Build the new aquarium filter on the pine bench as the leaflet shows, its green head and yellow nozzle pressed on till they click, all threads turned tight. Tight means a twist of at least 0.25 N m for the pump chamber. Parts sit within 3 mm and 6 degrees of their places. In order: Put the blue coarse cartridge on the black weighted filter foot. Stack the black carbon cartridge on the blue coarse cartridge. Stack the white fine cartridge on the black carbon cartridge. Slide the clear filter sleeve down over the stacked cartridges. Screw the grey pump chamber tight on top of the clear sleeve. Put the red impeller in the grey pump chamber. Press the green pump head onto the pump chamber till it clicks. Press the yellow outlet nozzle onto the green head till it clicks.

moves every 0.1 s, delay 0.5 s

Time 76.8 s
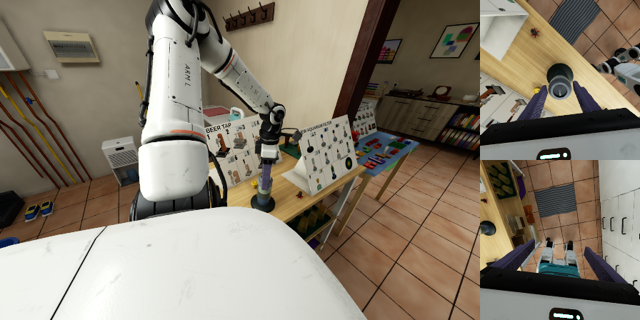C533 R571540255500600500524500403128e562485181 L524601370500600500496500400067e475486339 E577532

L500500500500500500460
L500500500500501500460
hold
L499500500500500500490
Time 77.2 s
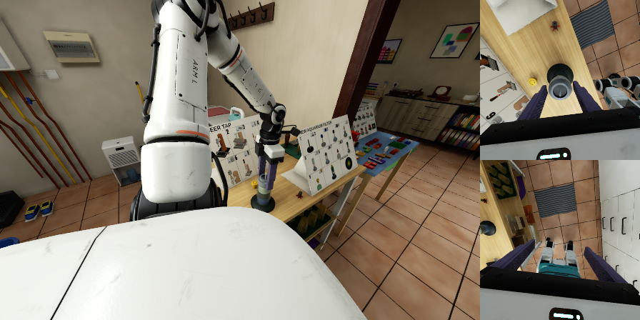C532 R571540255500600500524500403128e562485181 L525601370500600500528500404067e479484337 E577532

L499500500500500500490
L500500500500502500490
L500501500500513500500
L500501500500527500500
L499502500500540500500
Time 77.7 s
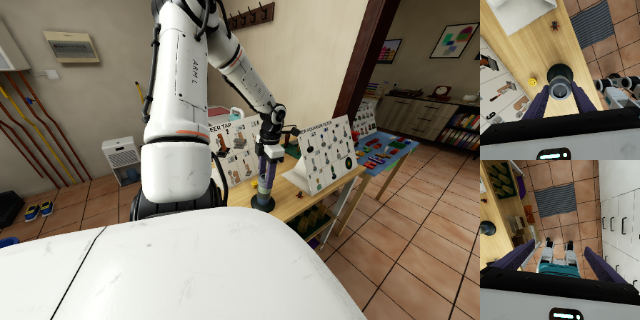C532 R571540255500600500524500403128e562485181 L525601370500600500528500404055e479484337 E577532

L499503500500548500500
L499504500500552500500
L500505500500553500500
L500505500500553500500
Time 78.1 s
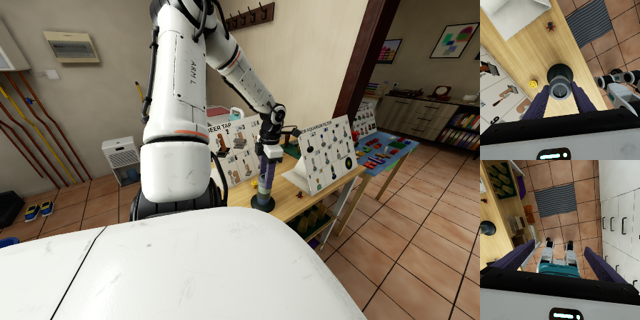C532 R571540255500600500524500403128e562485181 L525601370500600500514500401055e478484338 E577532

L499505500500552500500
L499505500500552500500
L499505500500553500500
L500505500500553500500
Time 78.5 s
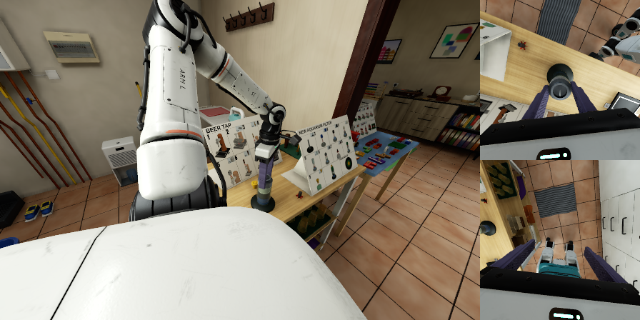C532 R571540255500600500524500403128e562485182 L525601370500600500454500411055e470490342 E577532

L500505500500553500500
L500505500500553500500
L500505500500553501500
L500505500500553501500
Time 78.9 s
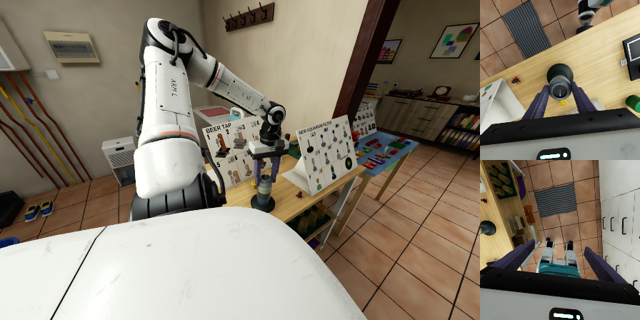C532 R571540255500600500524500403128e562485182 L525601370500600500402500480055e464497346 E577532

L499505500500553500500
L500505500500553501500
L500505500500553501500
L500505500500553500500
